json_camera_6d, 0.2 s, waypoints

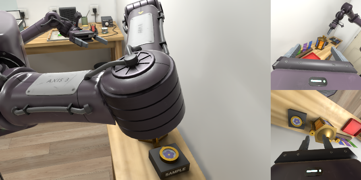R 60 34 703, 9 73 68, -67 -46 58, 45. L -179 -211 1013, 77 43 -46, -60 26 -76, 110. Base. Camera 1449, -1 -85 -52
{"right": {"position": [0.060, 0.034, 0.703], "rotation": [-0.740, 0.502, -0.448, -0.667, -0.464, 0.583], "gripper": 0.045}, "left": {"position": [-0.179, -0.211, 1.013], "rotation": [0.207, -0.862, -0.463, -0.601, 0.261, -0.756], "gripper": 0.110}, "base": [0.000, 0.000, 0.000]}

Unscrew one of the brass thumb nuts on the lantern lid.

{"right": {"position": [0.070, 0.036, 0.705], "rotation": [-0.787, 0.380, -0.487, -0.616, -0.431, 0.659], "gripper": 0.045}, "left": {"position": [-0.179, -0.212, 1.013], "rotation": [0.207, -0.862, -0.463, -0.601, 0.262, -0.755], "gripper": 0.110}, "base": [0.000, 0.000, 0.000]}
